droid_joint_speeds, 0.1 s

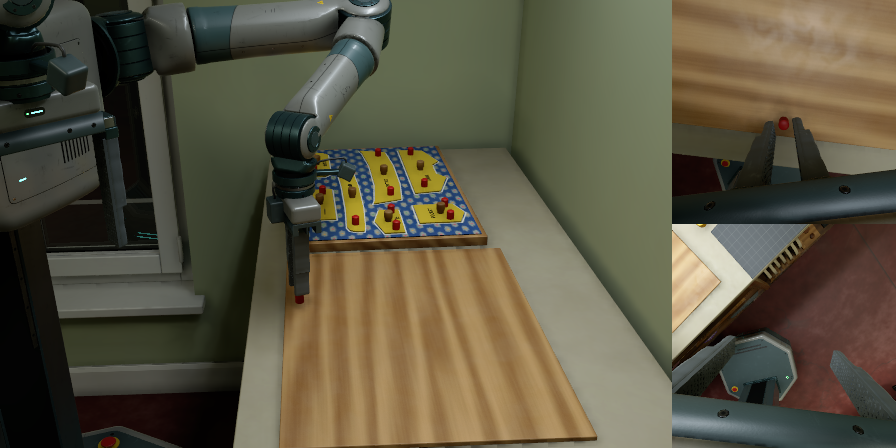R joints 110 60 -80 127 -65 105 -87, 433 -303 330, 0 0 -100, -38 -93 0, 128. L joints 96 42 -116 133 78 -71 135, 434 189 45, 0 0 -100, 70 -72 0, 24. Torso joints 647. Base. Camera 990 -791 677, -40 81 -42, 90 44 -2

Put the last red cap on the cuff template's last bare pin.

[0.00, 0.00, 0.00, 0.00, 0.00, 0.00, 0.00, 0.00, -0.07, 0.00, -0.02, -0.03, -0.08, 0.02, 0.00, 0.81, 0.000, 0.000, 0.000, 0.00]
